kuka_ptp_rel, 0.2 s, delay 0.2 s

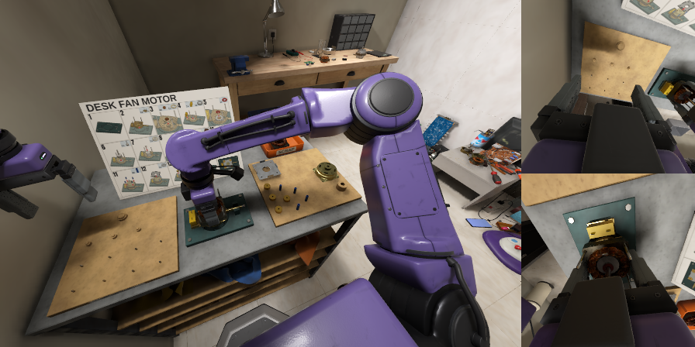R joints 129 18 65 103 -30 -88 11, 425 -8 57, 0 0 -100, 100 -7 0, 73. L joints 170 13 6 97 12 -89 34, 479 269 177, 0 0 -100, 0 -100 0, 94. Torso joints 610. Base. Head -23 46. Camera 125 -31 477, 64 -27 -72, -39 -92 0

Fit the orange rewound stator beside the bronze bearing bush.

R: PTP_REL {A1 0.24, A2 -0.07, A3 0.14, A4 -0.29, A5 0.49, A6 -0.40, A7 -0.03}
R: GRIP(87.7)
